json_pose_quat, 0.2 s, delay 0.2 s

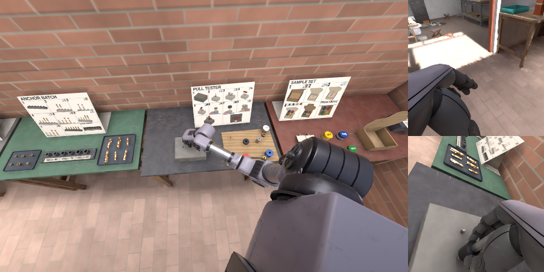R 461 -331 896, -1 0 -100, 99 15 -1, 17, tips 15 30 124, 22 64 125, 5 61 125, -12 57 122, -30 58 110. L 231 327 981, 50 12 -86, 35 -93 7, 96, tips 15 12 123, 26 -105 124, 5 -106 125, -16 -106 122, -40 -102 103. Base. Head -59 63. Camera 192 -54 1748, 23 -39 -89, -86 -51 0
{"right": {"position": [0.461, -0.331, 0.896], "rotation": [0.005, -0.651, -0.759, 0.004], "gripper": 0.017, "thumb": [0.015, 0.030, 0.124], "index": [0.022, 0.064, 0.125], "middle": [0.005, 0.061, 0.125], "ring": [-0.012, 0.057, 0.122], "little": [-0.030, 0.058, 0.110]}, "left": {"position": [0.231, 0.327, 0.981], "rotation": [0.013, -0.947, -0.180, -0.267], "gripper": 0.096, "thumb": [0.015, 0.012, 0.123], "index": [0.026, -0.105, 0.124], "middle": [0.005, -0.106, 0.125], "ring": [-0.016, -0.106, 0.122], "little": [-0.040, -0.102, 0.103]}, "base": [0.000, 0.000, 0.000], "head": [-1.032, 1.102]}

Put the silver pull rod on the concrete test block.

{"right": {"position": [0.461, -0.329, 0.895], "rotation": [-0.001, -0.926, -0.378, 0.004], "gripper": 0.003, "thumb": [0.019, 0.057, 0.114], "index": [0.020, 0.044, 0.118], "middle": [0.005, 0.055, 0.122], "ring": [-0.012, 0.058, 0.122], "little": [-0.031, 0.058, 0.110]}, "left": {"rotation": [0.013, -0.947, -0.180, -0.268]}, "head": [-1.030, 1.102]}
